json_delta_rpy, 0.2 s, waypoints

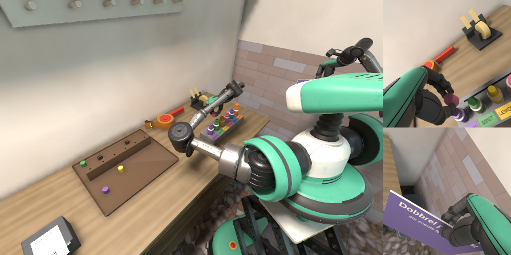R 395 -394 342, 0 0 -100, 94 -34 0, 0, tips 16 39 124, 25 51 126, 5 52 125, -10 43 56, -22 42 51. L 525 139 176, 3 -3 -100, -89 -45 -1, 16, tips 15 -30 124, 24 -62 125, 6 -61 125, -10 -42 56, -22 -42 51. Base. Camera -177 538 717, 72 -27 -63, -34 -94 2

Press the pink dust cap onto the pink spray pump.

{"right": {"position": {"x": -0.2, "y": 0.1, "z": 0.2}, "thumb": {"thumb_x": 3.1, "thumb_y": 20.8, "thumb_z": -8.8}, "index": {"index_x": -3.8, "index_y": -11.3, "index_z": -5.0}, "middle": {"middle_x": -0.4, "middle_y": -8.3, "middle_z": -4.2}, "ring": {"ring_x": -0.3, "ring_y": -0.6, "ring_z": 0.3}, "little": {"little_x": 0.4, "little_y": 0.0, "little_z": 0.0}}, "left": {"position": {"x": 22.8, "y": -48.5, "z": -2.4}, "rotation": {"roll": -0.3, "pitch": -0.4, "yaw": -7.5}, "grip": 0.01, "thumb": {"thumb_x": 2.0, "thumb_y": -20.8, "thumb_z": -7.3}, "index": {"index_x": -1.9, "index_y": 11.6, "index_z": -4.0}, "middle": {"middle_x": -0.3, "middle_y": 10.7, "middle_z": -4.4}, "ring": {"ring_x": -0.5, "ring_y": 0.5, "ring_z": 0.6}, "little": {"little_x": 0.4, "little_y": 0.0, "little_z": -0.1}}, "base": {"forward": 0.0, "left": -0.2, "turn_left": 0.0}}
